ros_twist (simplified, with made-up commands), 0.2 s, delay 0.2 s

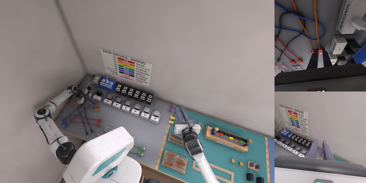R 500 -261 436, 83 34 -44, 38 -93 0, 21. L 483 398 25, 9 -51 -85, 99 16 0, 17. Base. Camera 55 -134 1274, 48 16 -86, 36 -93 3

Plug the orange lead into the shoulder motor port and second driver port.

right_twist: {linear: {x: 0.004, y: 0.092, z: -0.075}, angular: {x: 0.03, y: 0.02, z: -0.11}}
right_gripper: {position: 0.038}
left_twist: {linear: {x: 0.006, y: -0.007, z: 0.265}, angular: {x: -0.13, y: -0.23, z: -0.12}}
left_gripper: {position: 0.000}
cmd_vel: {linear: {x: 0.000, y: 0.000}, angular: {z: 0.00}}
